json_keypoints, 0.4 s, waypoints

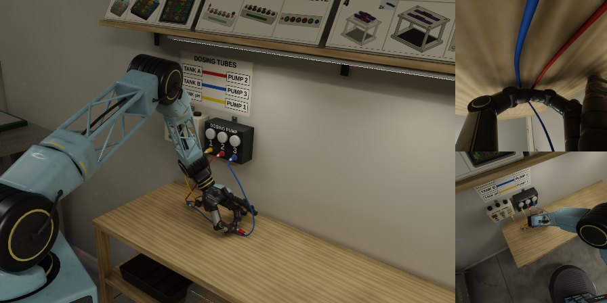R 801 255 832, 33 -53 -78, 92 37 14, 0, tips 0 -11 156, 30 112 167, 0 6 157, -30 95 176. Base. Camera -17 -726 1632, 57 73 -37, 80 -60 5
{"arm": {"points": [761.0, 318.3, 925.9, 791.3, 251.5, 830.4, 809.7, 258.9, 833.2], "thumb": [0.0, -11.1, 156.1], "index": [30.3, 112.3, 167.3], "middle": [0.0, 5.7, 157.3], "ring": [-30.3, 95.4, 176.0]}, "base": [0.0, 0.0, 0.000]}

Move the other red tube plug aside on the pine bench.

{"arm": {"points": [761.5, 313.2, 938.7, 778.6, 241.0, 841.6, 821.8, 258.2, 847.7], "thumb": [0.0, -26.6, 158.7], "index": [30.3, 125.5, 156.4], "middle": [0.0, 23.7, 160.2], "ring": [-30.3, 124.0, 157.2]}, "base": [0.1, 0.0, 0.000]}
